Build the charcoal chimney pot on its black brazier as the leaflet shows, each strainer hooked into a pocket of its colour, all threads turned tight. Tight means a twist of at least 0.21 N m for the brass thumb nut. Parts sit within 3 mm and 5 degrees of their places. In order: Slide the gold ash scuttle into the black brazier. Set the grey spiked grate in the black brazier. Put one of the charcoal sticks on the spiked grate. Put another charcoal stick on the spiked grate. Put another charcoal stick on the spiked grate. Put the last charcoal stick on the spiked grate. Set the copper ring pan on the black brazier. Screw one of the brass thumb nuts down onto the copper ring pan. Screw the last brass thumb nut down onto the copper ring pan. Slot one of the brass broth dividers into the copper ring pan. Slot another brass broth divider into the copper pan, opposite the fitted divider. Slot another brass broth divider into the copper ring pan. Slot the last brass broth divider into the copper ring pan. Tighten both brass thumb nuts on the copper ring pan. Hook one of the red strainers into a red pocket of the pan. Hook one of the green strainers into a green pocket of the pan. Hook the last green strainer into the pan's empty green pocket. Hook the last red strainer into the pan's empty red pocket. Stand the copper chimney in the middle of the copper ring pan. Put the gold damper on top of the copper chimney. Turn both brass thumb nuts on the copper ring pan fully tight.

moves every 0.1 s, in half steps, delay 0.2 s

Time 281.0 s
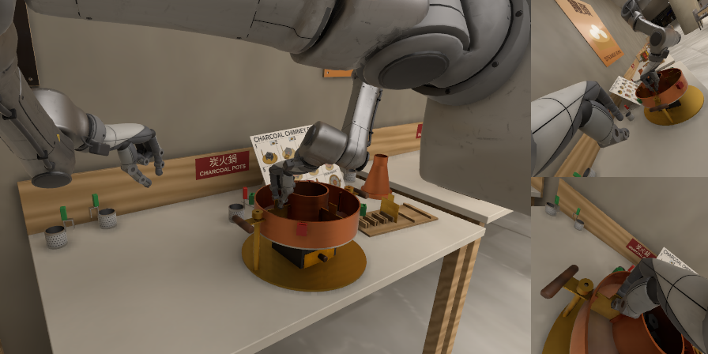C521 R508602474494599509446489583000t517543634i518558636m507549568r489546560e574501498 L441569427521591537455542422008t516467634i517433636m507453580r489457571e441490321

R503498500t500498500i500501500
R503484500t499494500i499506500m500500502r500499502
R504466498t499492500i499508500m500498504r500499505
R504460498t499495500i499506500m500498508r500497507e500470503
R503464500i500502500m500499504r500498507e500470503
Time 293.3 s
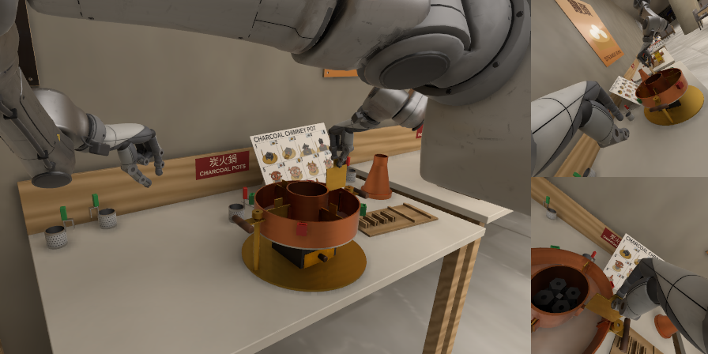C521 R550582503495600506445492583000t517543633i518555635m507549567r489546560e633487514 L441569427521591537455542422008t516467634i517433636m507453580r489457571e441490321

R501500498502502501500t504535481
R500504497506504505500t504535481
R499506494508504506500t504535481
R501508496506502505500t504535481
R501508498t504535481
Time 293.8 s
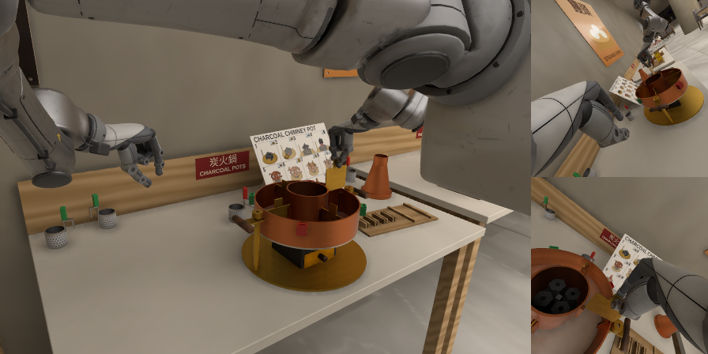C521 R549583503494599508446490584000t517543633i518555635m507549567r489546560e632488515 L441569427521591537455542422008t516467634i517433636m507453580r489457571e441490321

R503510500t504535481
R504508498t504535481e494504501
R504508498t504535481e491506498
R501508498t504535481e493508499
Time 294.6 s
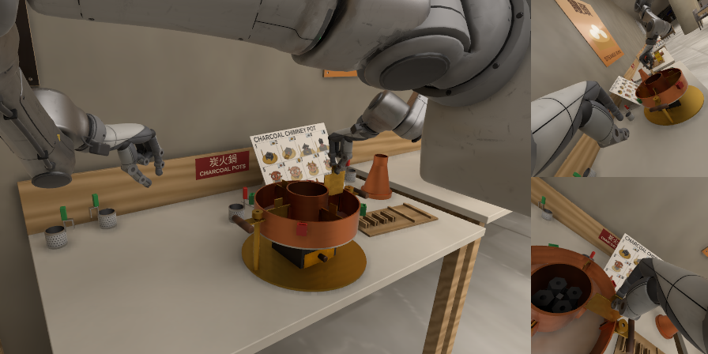C521 R549587503492599511447487584000t517543633i518555635m507549567r489546560e630493515 L441569427521591537455542422008t516467634i517433636m507453580r489457571e441490321

Rt504535481
Rt504535481
R504498498t504535481
Rt503535481
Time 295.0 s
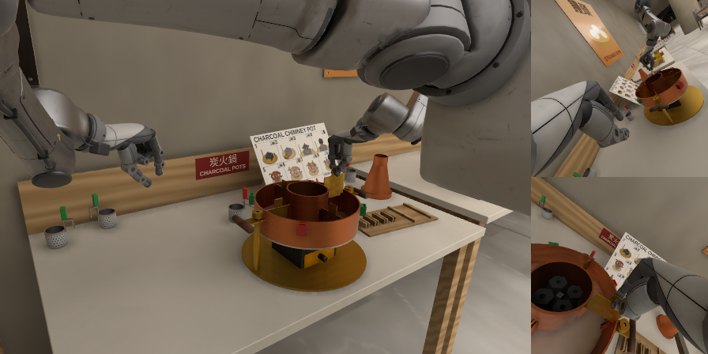C521 R549589503492599511447487584000t517543633i518555635m507549567r489546560e630494515 L441569427521591537455542422008t516467634i517433636m507453580r489457571e441490321

R504506498t503535481
R503522500t503535481
R503538500t503535481
R503544500t503535481e483536499
R504542498t503535481
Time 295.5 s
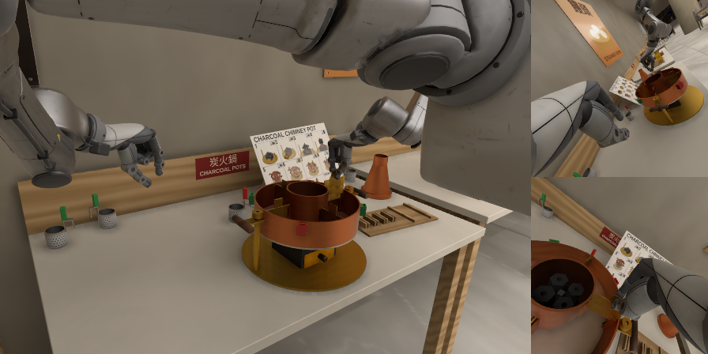C521 R549592502492599511447487584000t517543633i518555635m507549567r489546560e630496515 L441569427521591537455542422008t516467634i517433636m507453580r489457571e441490321

R503534500t503535481
R504524498t503535481
Rt503535481
Rt503535481
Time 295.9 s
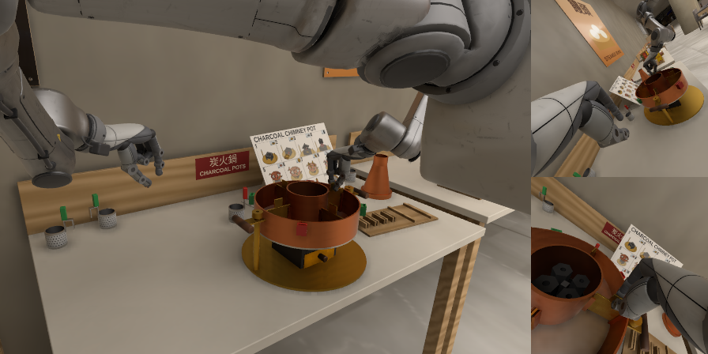C521 R549600503492599511447487584000t517543633i518555635m507549567r489546560e628503515 L441569427521591537455542422008t516467634i517433636m507453580r489457571e441490321

R503498500t503535481
Rt503535481
Rt503534482i508465478
R503500500t501517493i503482492
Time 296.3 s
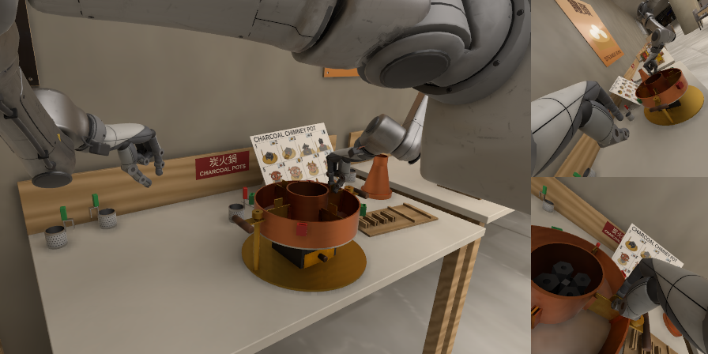C521 R549602503492599511447487584000t517543633i518555635m507549567r489546560e627504515 L441569427521591537455542422008t516467634i517433636m507453580r489457571e441490321

R503502500t500499500i501500500
R503502500i500501500
hold
Rt500500499i499500500
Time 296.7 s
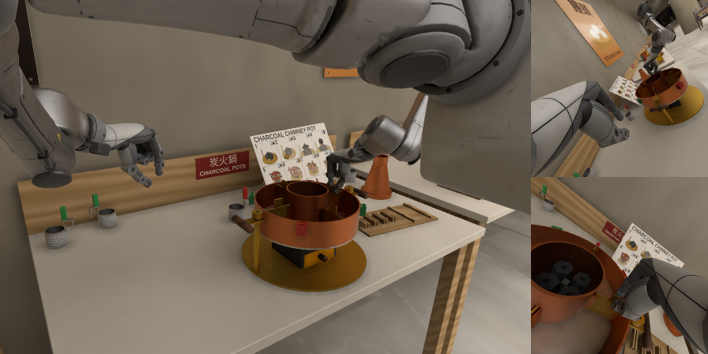C521 R549602503492599511447487584000t517541634i519557636m507549567r489546560e627505515 L441569427521591537455542422008t516467634i517433636m507453580r489457571e441490321

Rt500499499i499501499
R503488500t499495500i499505499m500500501r500500501
R503470500t499493501i499509499m500499505r500498505e499474502
R503460500t499495501m500499504r500497507
R504464498t499498501i499504501m500499508r500497507
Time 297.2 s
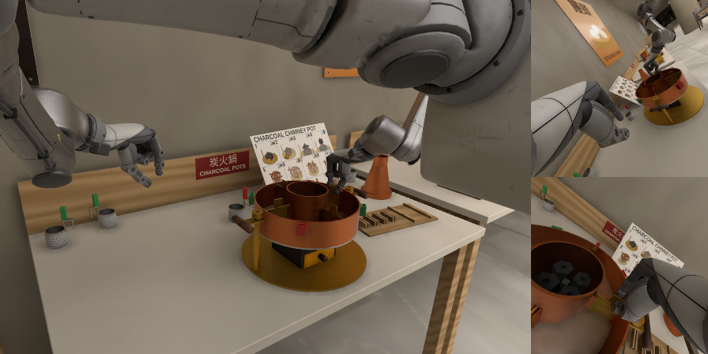C521 R549602503492599511447487584000t517539633i518558635m507549568r489546560e628504515 L441569427521591537455542422008t516467634i517433636m507453580r489457571e441490321

R504472498t500501501m500500504r500499506
R503482500t500501500
R502488501m499500502r500501503
hold
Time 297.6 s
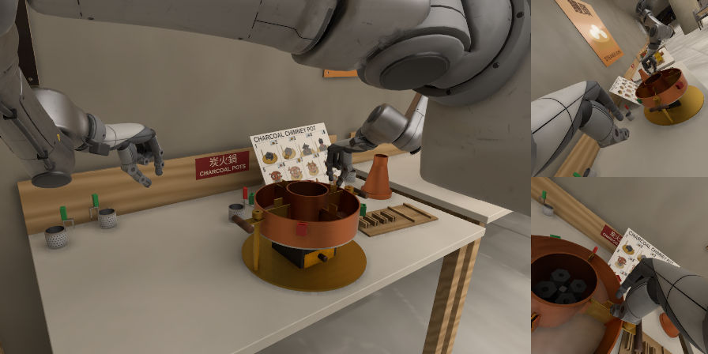C521 R549595502492599511447487584006t516534634i517566636m507547575r489543568e629499515 L441569427521591537455542422008t516467634i517433636m507453580r489457571e441490321

Rm500500502
Rm500500502
Rm500500502
Rm500500502
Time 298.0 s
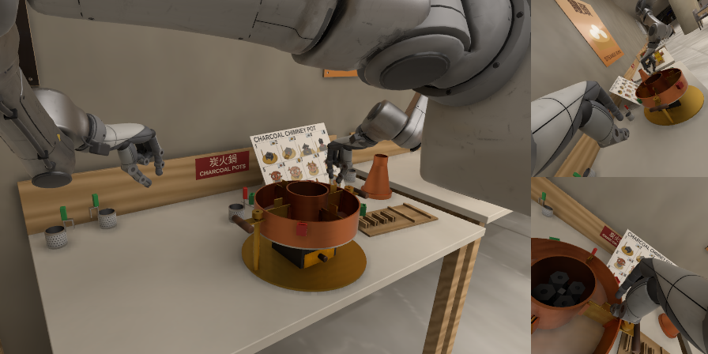C521 R549593503492599511447487584005t516535634i517566636m507547577r489544571e629498515 L441569427521591537455542422008t516467634i517433636m507453580r489457571e441490321

Rm500500502
hold
hold
hold
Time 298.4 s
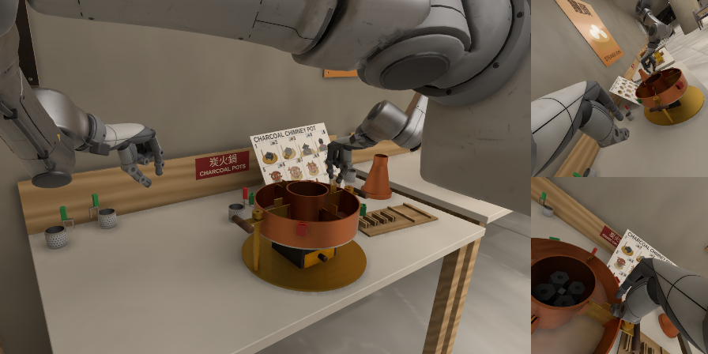C521 R549593503492599511447487584005t516535634i517566636m507547579r489544571e629498515 L441569427521591537455542422008t516467634i517433636m507453580r489457571e441490321

hold
hold
R506484502498494499500t500498500i500502500 L514490505499492502500t500501500i500498500
R512468507495486496500t499495500i499506500 L525482514496484502500t499504500i499495500
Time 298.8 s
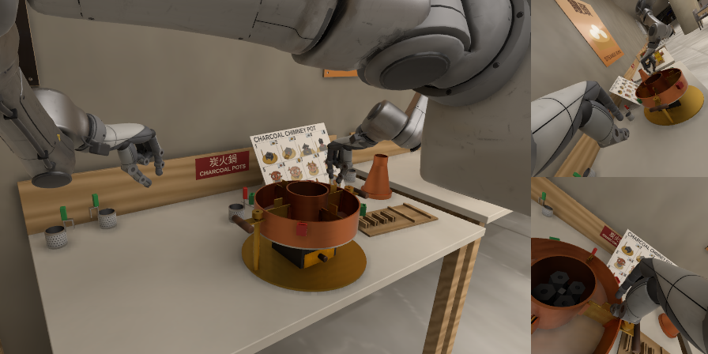C521 R549593503492599511447487584005t516535634i517566636m507547580r489544571e629498515 L441569427521591537455542422008t516467634i517433636m507453580r489457571e441490321

R529460518494476495500t499492500i500509500e553440493 L543482523492474504500t499508500i500492500
R545464527491468493500t498490500i499511500e581444487 L554486532491468505500t499510500i500490500
R554478535491466493500t499491500i500509500e595464483 L561490535492464504500
R554496535491468493500 L563494536490464503500
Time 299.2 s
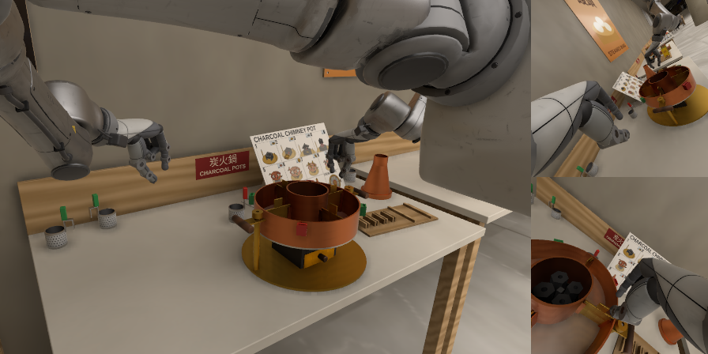C521 R551588504494600508439490578012t515531634i516570636m507547580r489544571e636490515 L445567430516592536463539416014t515471634i516428636m507453580r489457571e442488319

R540516526493474492500 L561498535488464503500
R522530514496484495500 L557498537490464503500
R508530506497492498500 L555498537490464503500
R502522501 L555498537492464501500
